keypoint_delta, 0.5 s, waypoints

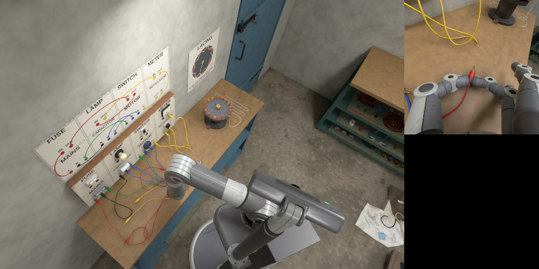R 9 1538 718, 16 59 79, 98 -16 -9, 4, tips 0 -17 161, 30 94 176, 0 10 159, -30 95 176. Base. Camera 2381, 6 85 53, 100 -7 0

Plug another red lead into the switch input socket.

R500512500504499500496501500t500516489i500500500m500481488r500499500 B500500500
